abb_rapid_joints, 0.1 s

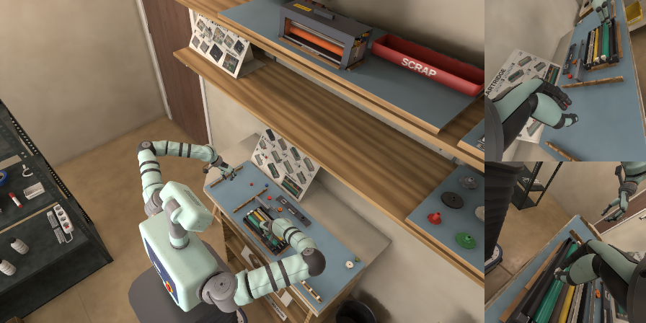R joints 104 51 -112 109 128 -24 -32, 419 -41 83, 0 0 -100, 0 100 0, 0, tips 12 31 105, 13 49 106, 6 37 55. L joints 65 94 -67 114 115 -45 -2, 466 301 150, 0 -1 -100, -71 71 -1, 18, tips 13 -24 105, 18 -55 105, 3 -54 105. Torso joints 247. Base. Camera -92 -564 1418, 40 53 -74, 78 -63 -3
T_ROB_R: MoveAbsJ [104.0,50.9,-112.0,109.3,127.9,-24.2,-32.0], vmax, fine, tool0;
T_ROB_R: g_MoveTo 0.0;
T_ROB_R: Set_thumb [12.4,31.4,104.8];
T_ROB_R: Set_index [13.2,48.6,105.7];
T_ROB_R: Set_middle [5.7,36.9,54.7];
T_ROB_L: MoveAbsJ [65.4,94.1,-66.9,114.4,114.9,-45.2,-2.1], vmax, fine, tool0;
T_ROB_L: g_MoveTo 18.0;
T_ROB_L: Set_thumb [12.8,-23.7,104.7];
T_ROB_L: Set_index [17.9,-54.6,104.9];
T_ROB_L: Set_middle [3.0,-54.1,105.1];
Set_torso [247.0];
Set_base [0.0,0.0,0.0];

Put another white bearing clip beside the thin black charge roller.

T_ROB_R: MoveAbsJ [106.7,42.0,-112.3,105.2,125.9,-21.1,-25.7], vmax, fine, tool0;
T_ROB_R: Set_thumb [12.9,38.8,102.6];
T_ROB_R: Set_index [14.2,41.2,103.4];
T_ROB_R: Set_middle [5.7,36.9,54.5];
T_ROB_L: MoveAbsJ [65.4,94.2,-66.9,114.4,115.0,-45.2,-2.1], vmax, fine, tool0;
T_ROB_L: g_MoveTo 17.9;
T_ROB_L: Set_thumb [12.7,-23.1,104.5];
T_ROB_L: Set_middle [3.0,-54.6,104.3];
Set_base [0.0,-0.1,0.0];
